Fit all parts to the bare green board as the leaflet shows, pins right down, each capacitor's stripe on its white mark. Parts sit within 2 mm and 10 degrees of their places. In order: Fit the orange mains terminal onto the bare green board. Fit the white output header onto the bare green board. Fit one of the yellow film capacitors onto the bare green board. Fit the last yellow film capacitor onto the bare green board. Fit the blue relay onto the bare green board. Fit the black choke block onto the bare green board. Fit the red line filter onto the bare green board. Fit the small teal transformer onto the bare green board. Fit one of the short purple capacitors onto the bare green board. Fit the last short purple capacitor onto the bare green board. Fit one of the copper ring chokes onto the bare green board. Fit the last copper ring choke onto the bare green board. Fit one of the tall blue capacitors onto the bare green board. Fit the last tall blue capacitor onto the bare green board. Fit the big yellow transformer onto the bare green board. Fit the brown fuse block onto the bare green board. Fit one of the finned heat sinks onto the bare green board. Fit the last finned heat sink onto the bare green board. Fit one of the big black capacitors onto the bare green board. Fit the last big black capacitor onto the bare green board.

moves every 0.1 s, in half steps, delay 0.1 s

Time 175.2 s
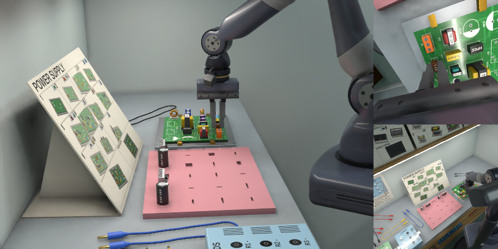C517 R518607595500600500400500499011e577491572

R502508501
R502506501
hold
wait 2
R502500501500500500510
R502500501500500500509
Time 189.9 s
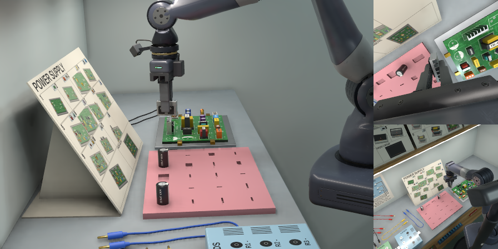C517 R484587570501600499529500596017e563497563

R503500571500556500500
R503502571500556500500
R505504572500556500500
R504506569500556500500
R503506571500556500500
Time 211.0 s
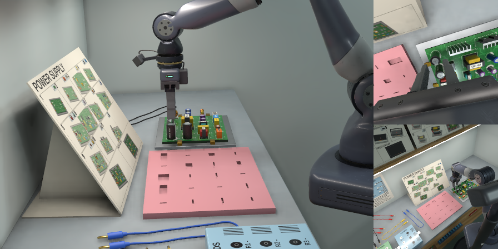C517 R487593583500600500500500600033e563498568

R551410541500500500540
R560418547500500500540
R563426550500500500540
R561434548501500498540
R553448541501500498532
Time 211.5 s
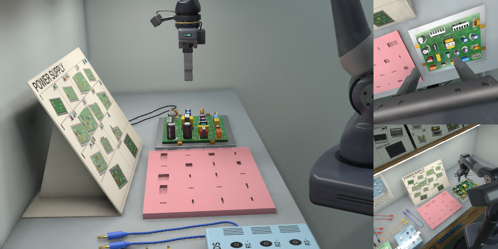C517 R500569594499600500500500600078e580490569

R540466534
R525488521
R514500510
R505504504
hold
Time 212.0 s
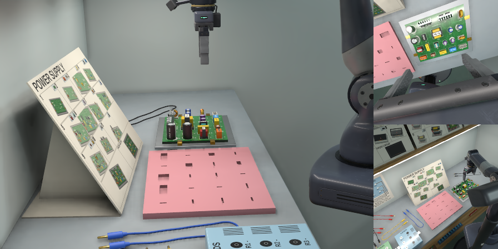C517 R509562601500600500500500600110e587488569

hold
hold
hold
hold
hold
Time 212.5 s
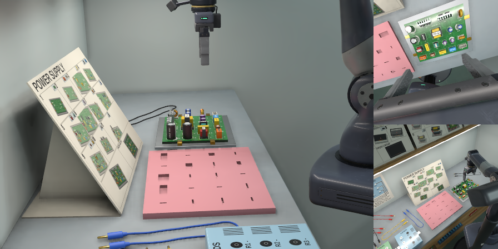C517 R509562601500600500500500600110e587488569

hold
hold
hold
hold
hold
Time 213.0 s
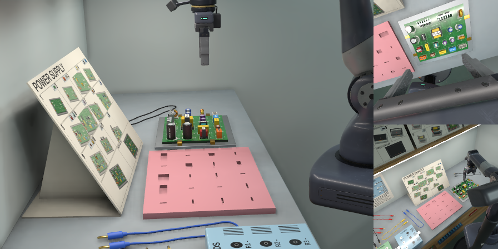C517 R509562601500600500500500600110e587488569

done
